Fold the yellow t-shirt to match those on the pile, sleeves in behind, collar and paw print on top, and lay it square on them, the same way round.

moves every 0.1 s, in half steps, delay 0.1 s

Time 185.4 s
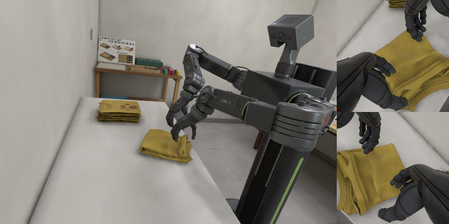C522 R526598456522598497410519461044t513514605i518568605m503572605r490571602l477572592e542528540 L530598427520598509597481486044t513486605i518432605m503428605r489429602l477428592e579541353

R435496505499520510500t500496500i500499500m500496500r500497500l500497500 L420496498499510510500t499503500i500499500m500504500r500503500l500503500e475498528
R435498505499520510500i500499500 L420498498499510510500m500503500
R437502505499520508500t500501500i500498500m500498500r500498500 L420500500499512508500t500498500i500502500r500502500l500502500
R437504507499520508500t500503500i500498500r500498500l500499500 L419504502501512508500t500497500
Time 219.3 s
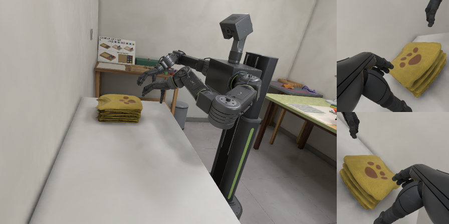C522 R482581536483596476421472446080t512494604i518586605m503586606r489586603l477585587e527547633 L494581487474596513596527489080t512507604i518414605m504415606r489415602l477417588e559560409

R498462516519496474500t500497499i500502499m500503500r500503500e489478491 L507464477497504468500r500497500e500420496
R498464516519496474500t500497499l500503499e486468482 L504464478495504469500t500503499i500496499m500497500r500497500l499496498e500428500
R497466514517496476500i500505498 L504466478497504472500e504434500
R499476510512498483500 L504474484496502479500e500452504
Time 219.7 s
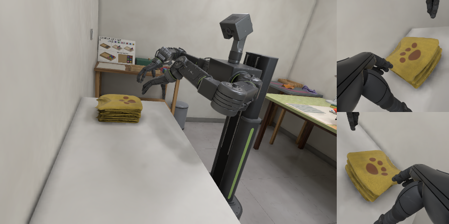C522 R482575539499599486419492442081t512490603i518585606m503589605r489590602l477587586e525540630 L496575483493599511599509486081t512510603i518411604m503411605r489410602l476412586e559545409

Le500474502
hold
L502496500500500498500
L502498500
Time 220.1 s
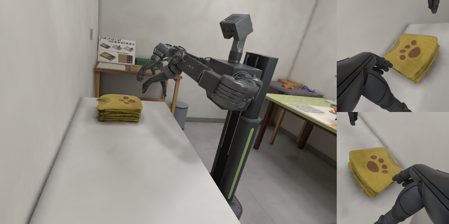C522 R482574540503599489419496442081t512489603i518586605m503589606r489590602l477586587e525539629 L496574482498599510599503486081t512511603i518411604m503410605r489410602l476412586e559541409

hold
hold
hold
hold
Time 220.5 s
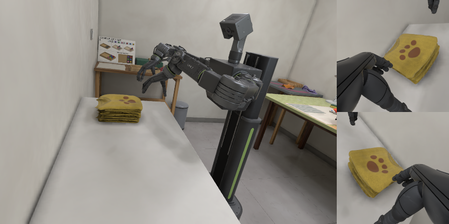C522 R482574540503599489419496442081t512489603i518586605m503589606r489590602l477587586e525539629 L496573482499599511599503485081t512511603i518411604m503410605r489410602l476412586e559541409

hold
hold
hold
Ri500503499
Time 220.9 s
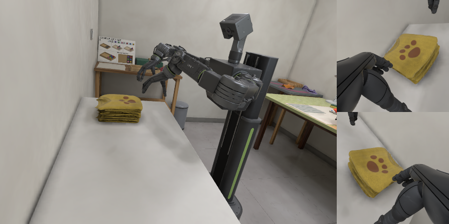C522 R482574540503599489419496442081t512489603i518586605m503589606r489590602l477587586e525539629 L496574482498599511599503485081t512511603i518411604m503410605r489410602l476412586e559541409

hold
hold
hold
hold
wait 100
done
